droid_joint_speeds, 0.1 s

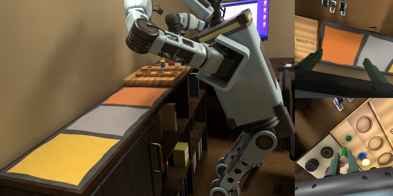R joints 127 60 -81 122 108 -105 88, 386 -275 114, 0 -1 -100, 41 91 -1, 19. L joints 141 41 -75 104 122 -116 73, 385 198 258, 0 0 -100, 0 100 0, 110. Torso joints 448. Base. Camera -106 1345 429, 38 -86 -33, -92 -37 -10

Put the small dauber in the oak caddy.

[-0.13, -0.15, 0.03, 0.18, -0.04, 0.11, 0.30, 0.85, -0.02, 0.00, -0.01, 0.01, -0.01, 0.01, 0.00, 0.00, 0.005, 0.000, 0.000, 0.00]
